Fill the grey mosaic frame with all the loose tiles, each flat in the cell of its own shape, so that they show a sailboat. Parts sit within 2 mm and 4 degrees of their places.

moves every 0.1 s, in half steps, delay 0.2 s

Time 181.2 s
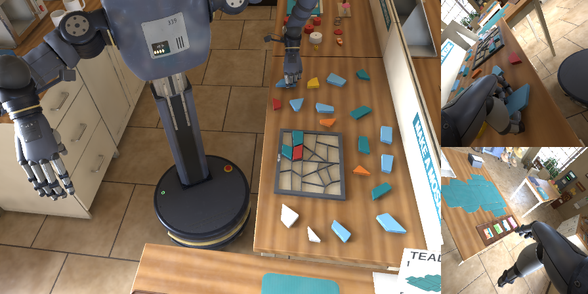C550 R404641360500600500536500407096t515488623i521606624m504606625r487607622l472604602e333637410 L551742538499600498508502600023t516480607i517428607m506457570r490460562l479460556e573621541

L500482500500502500500
L500472500504512499500m500500497r500499498l500499498
L498464499510528497500
L498464499510554497500
L499472498510576497500m500499498r500499499l500499498e498448484
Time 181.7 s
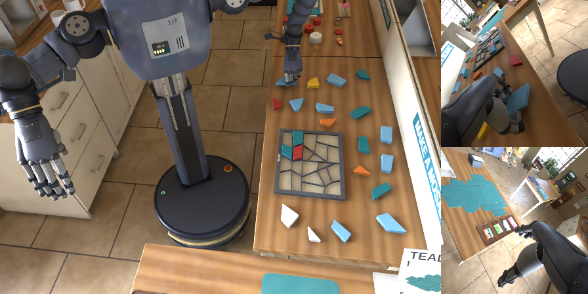C550 R404641360500600500536500407096t515488623i521606624m504606625r487607622l472604602e333637410 L551740538499600499510501600023t516480607i517428607m506456566r490460559l479460553e572617542

L502484499511584495500e510468462
L500494500511586495500e517482450
L498498501509588495500m500499499r499499499e518488445
L498498501507588496500e518492437
L498496501505586495500e519496424
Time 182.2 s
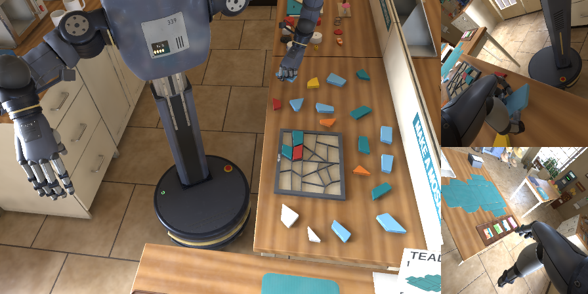C550 R404641360500600500536500407096t515488623i521606624m504606625r487607622l472604602e333636410 L551732538508599507572489569023t516480607i517428607m506455563r490458557l478458551e572605536

L496496499503586495500
L496496501501586496500
L498496501501586498500
L501498502499586498500
L501498502498586499500
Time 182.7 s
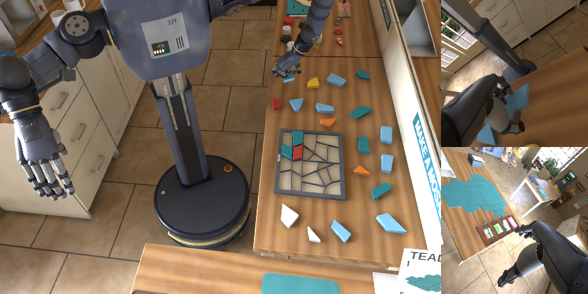C550 R404641360500600500536500407096t515488623i521606624m504606625r487607622l472604602e333637410 L551732538518598500598483492024t516480607i517428607m506455562r490458556l478458551e577604516

L499496502498586501500
L499496504498586501500
L503498503499586502500e499514475
L502498501499586502500e502510499
L503498503499586504500e503508518
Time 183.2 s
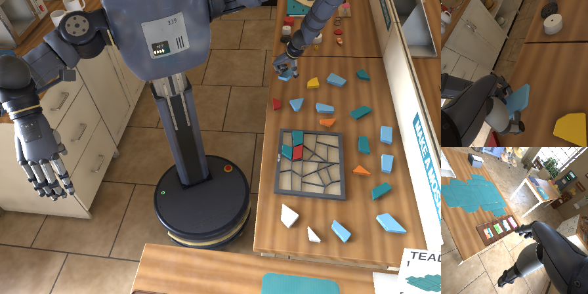C550 R404641360500600500536500407096t515488623i521606624m504606625r487607622l472604602e333637410 L551731538512598485559481422024t516480607i517428607m506455562r490458556l478458551e578608497

L504500499499586504500e505506532
L505500488500586506500e504504536
L505500472500586506500e504500536
L509500444501588504500e502500529
L512500422501588504500e500498523
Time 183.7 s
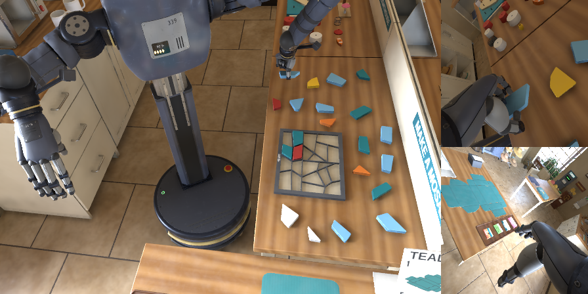C550 R404641360500600500536500407096t515488623i521606624m504606625r487607622l472604602e333637410 L551731538495598481491481402024t516480607i517428607m506455562r490458556l478458551e578610501

L511502412502586506500e499502527
L511502410501586504500e500504539
L511502412501588504500e500508544
L511502418499582504500e496512547
L507502444499556502500e498508538
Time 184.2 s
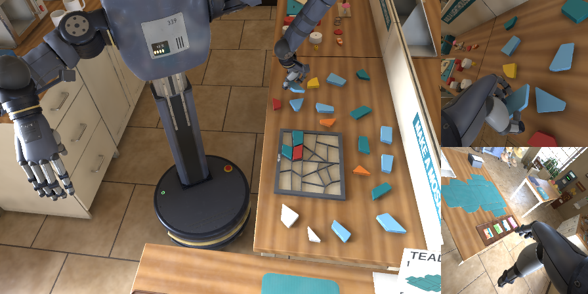C550 R404641360500600500536500407096t515488623i521606624m504606625r487607622l472604602e333637410 L554731519478597494422479441024t516480607i517428607m506455562r490458556l478458551e579610509

L502500470498530501500e498508521
L502500483498518499500e499506525
L502500485498514501500e494512537
L503500487500514500500e495510541
L503500487500514500500e493512541
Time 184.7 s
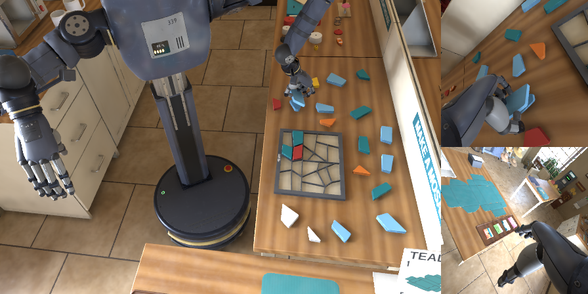C550 R404641360500600500536500407096t515488623i521606624m504606625r487607622l472604602e333637410 L556731504477597507403477491024t516480607i517428607m506455562r490458556l478458551e578612518

L500500485498516501500e492512539
L500500484498516501500e492514538
L502500483500514500500e492516538
L502500485500514500500e491516534
L502500483500516500500e492514531
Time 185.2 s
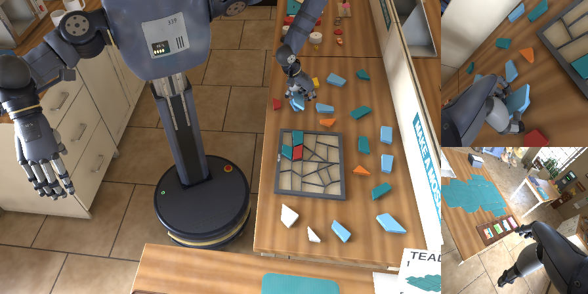C550 R404641360500600500536500407096t515488623i521606624m504606625r487607622l472604602e333637410 L556732500478597510403477505024t516480607i517428607m506455562r490458556l478458551e576615530

L504500462498520499500e495524518
L506502432497524497500
L508502417498520494500
L509502412498510492500
L510502414497502490500
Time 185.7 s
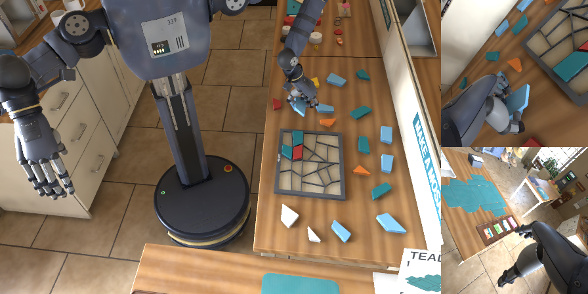C550 R404641361500600500536500407096t515488623i521606624m504606625r487607622l472604602e333637410 L557732490481597513405478523024t516480607i517428607m506455562r490458556l478458551e575622536

L510502414495500491500
L510504414495500491500
L508506415497500490500
L506508432497500490500
L504510455495502489500
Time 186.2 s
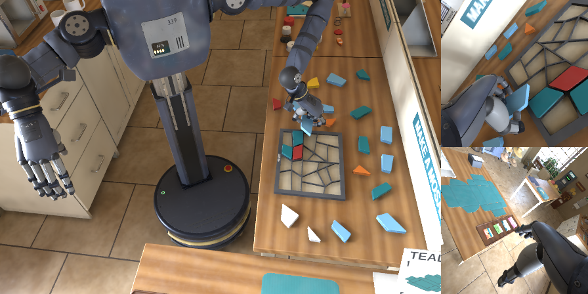C550 R404641360500600500536500407096t515488623i521606624m504606625r487607622l472604602e333637410 L560733466489599512405486528024t516480607i517428607m506455562r490458556l478458551e574642530

L501508479
hold
hold
hold
L500508500
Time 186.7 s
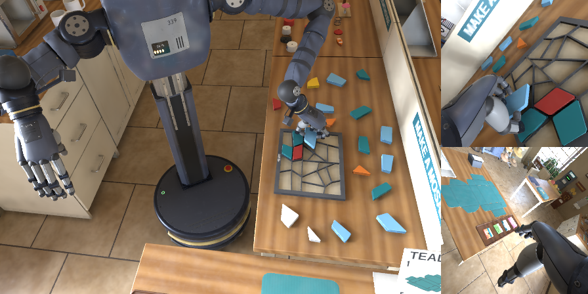C550 R404641360500600500536500407096t515488623i521606624m504606625r487607622l472604602e333637410 L561735455495599510404493529024t516480607i517428607m506455562r490458556l478458551e572653524

L500516500498498499500
L498516501
L500512500
L501506498
L501502496
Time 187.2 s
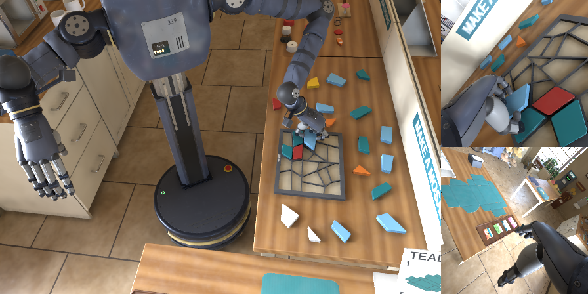C550 R404641360500600500536500407096t515488623i521606624m504606625r487607622l472604602e333637410 L561737455496600509404493528024t516480607i517428607m506455562r490458556l478458551e572654524

hold
L499500498
hold
L500500500
Li501506499
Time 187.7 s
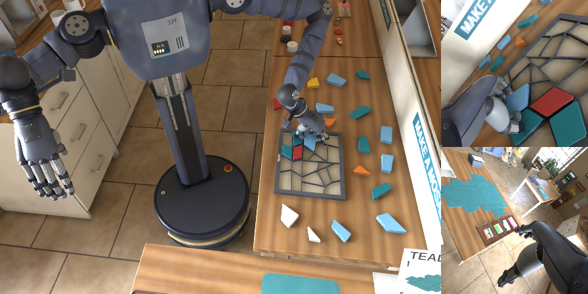C550 R404641360500600500536500407096t515488623i521606624m504606625r487607622l472604602e333637410 L561739454496600509404494528024t516480607i517428607m506455562r490458556l478458551e571655524

hold
Lt500495498i501505499
Lt500498500i500502500
L500496500t500501500i500499500
L500492500t499503500i500498499
L500488500t499504500i500497499
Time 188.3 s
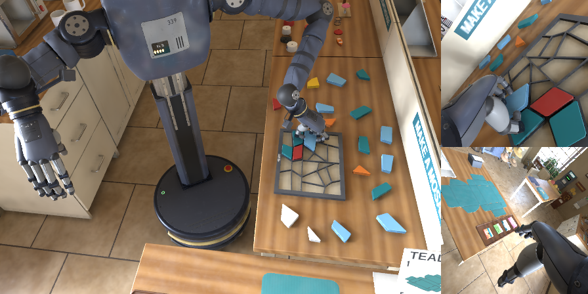C550 R404641360500600500536500407096t515488623i521606624m504606625r487607622l472604602e333637410 L561739454496600508404494528024t516480607i517427608m506455562r490458556l478458551e571655524

L500484500t499504501i499496499
L499482502500498500500t500504502i499495502m500501505r500500503l500502504
L496482507500488492500i499497502m500502507r500501504l500501503
L490482515500472484500m500502507r500500505l501502506e500512477
L483486529501446479500m500500506r500500504l501501503e492534463
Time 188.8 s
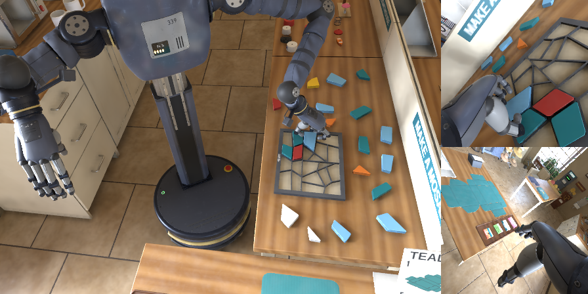C550 R404641360500600500536500407096t515488623i521606624m504606625r487607622l472604602e333637410 L561736454496600508404494528030t515484607i516423607m506455563r490458556l478458551e572654524

L479488537502426477500m500500505r500500503l500500502e487548452
L480494532503436481500r500500502l500500502e489536451
L485496523503454487500r500500502e497514457
L488500518504462493500e510488445
L490500517504464493500l501500502e517468433
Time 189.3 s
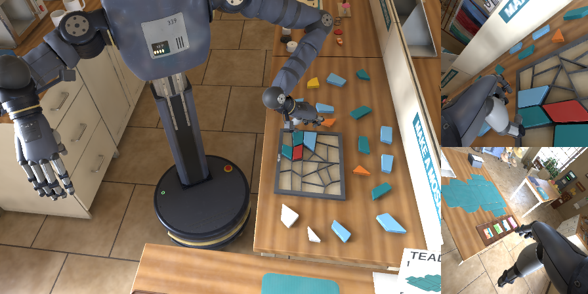C550 R404641360500600500536500407096t515488623i521606624m504606625r487607622l472604602e333637410 L558732461508599510402510484033t515486609i515421609m506457573r490458563l478460556e570661515

L491496519504460493500r500501501e515462434
L486496531506440490500e509466435
L482498540509420489500r500501501e504476447
L479498545510410491500e505476465
L479498545506408492500r500501501e509464481
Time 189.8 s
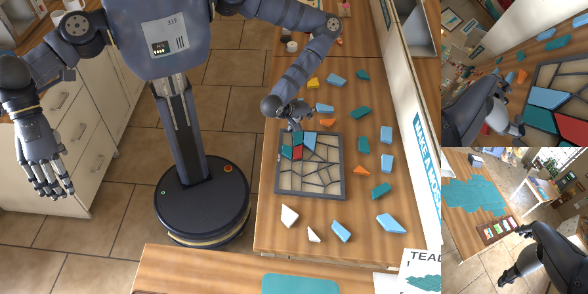C550 R404641360500600500536500407096t515488623i521606624m504606625r487607622l472604602e333637410 L554731468512598518421520442033t515486609i515421609m506457574r490459565l479461559e573654498

L480498547505408495500e514460505
L480500547501406498500e514470536
L480502549499406498500e514476567
L479502551495406497500
L479502551493408496500
